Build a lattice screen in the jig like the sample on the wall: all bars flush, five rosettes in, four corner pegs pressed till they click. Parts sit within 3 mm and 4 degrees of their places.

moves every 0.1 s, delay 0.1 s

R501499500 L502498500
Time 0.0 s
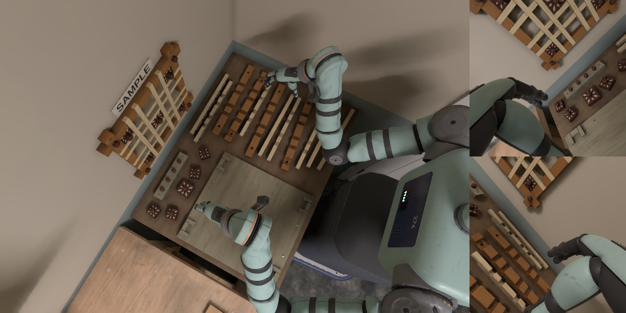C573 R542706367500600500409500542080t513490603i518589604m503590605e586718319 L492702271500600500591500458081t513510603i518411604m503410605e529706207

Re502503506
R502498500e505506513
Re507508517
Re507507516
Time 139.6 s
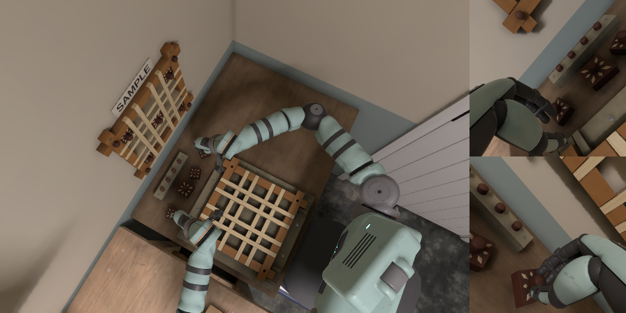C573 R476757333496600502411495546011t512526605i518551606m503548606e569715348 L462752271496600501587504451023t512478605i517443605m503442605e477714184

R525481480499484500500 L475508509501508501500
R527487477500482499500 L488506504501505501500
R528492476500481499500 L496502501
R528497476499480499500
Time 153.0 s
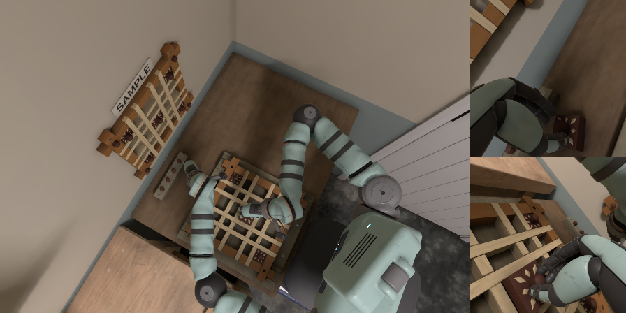C573 R515754274495600496402495517011t513527605i518552606m503549605e562709343 L467762314497600504559505419024t513479604i518443605m503442605e487720219

R501502498
hold
hold
hold
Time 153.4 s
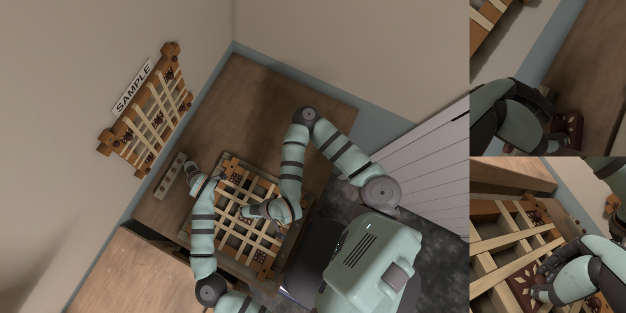C573 R515756274495600497402496517011t513527605i518552606m503549605e562711343 L467762314497600504559505419024t513479604i518443605m503442605e487720219

R501504499 L501499499t500496500i499503500m500505500
R501510499t501503499 L501500499
Rt500501500i500499500 Li500504500m500505500
Rt500499500i500501500m500501500 Lt500497500i500504500m500505500
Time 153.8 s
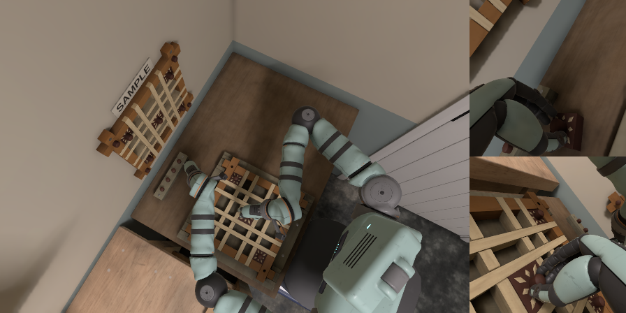C573 R515758274495600496402496517011t513527605i518552606m503549605e562713343 L467762314497600504559505419019t513477604i518445605m503446605e487721219

Rt500499500i500502500m500502500 Lt500497500i500504500m500505500
R501496500t500498500i500502500m500503500 Li500504500m500505500
R501491500t500497500i500503500m500503500 Lt500502500i500499500m500505500
R500485500t500495500i500505500m500506500 Lt500499500i500501500m500501500
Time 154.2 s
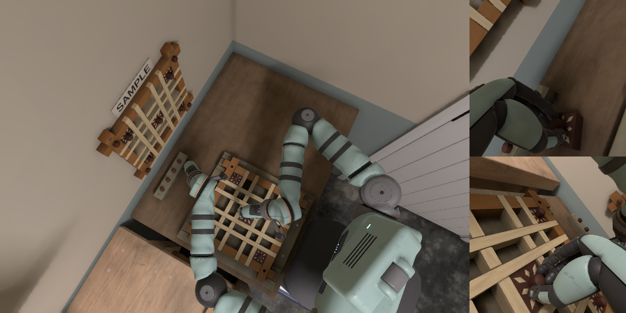C573 R515758274495600497402496517014t513525605i518554606m503551605e562713343 L467763314497600504559505419012t513474604i518448605m503451605e487721219

R500482508500501500500i500504499m500506500
R500483520500502500500t500500499i499499499m500502500 L501497498t500497500
R500490535501502500500t500500499i499499499m500502500 L501491499i500502500
R500496547501503500500 L501484499m500501499
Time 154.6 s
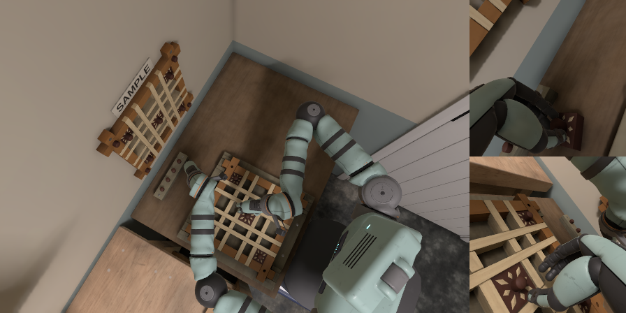C573 R515752278495600496402495519023t513522605i518558605m503556605e566708346 L467762314497600504559505419012t513475605i518448605m503452606e487721219

R499499553501504500500m500501500 L504478498
R499499553501504500500 L511473496500502500500
R499498552501504500500 L524472490500504500500t500497499
R498498552501504500500 L537475485500504500500
